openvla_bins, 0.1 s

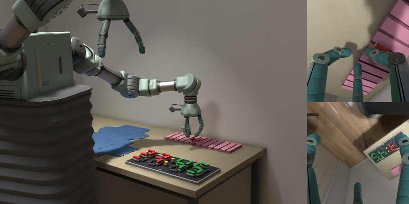R -115 -154 1151, 3 98 21, 35 -20 91, 142, tips 0 -82 147, 71 41 147, -71 41 147. L 177 148 1799, 3 98 20, -29 -18 94, 31, tips 0 24 147, 20 -12 146, -20 -12 146. Base. Camera 590, -3 -98 -21

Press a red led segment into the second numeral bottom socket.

128 128 128 128 128 128 255 128 128 128 128 128 128 128 128 128 131 128 137 128 104 122 55 128 128 128 128 128 128 128 128 128 128 128 128
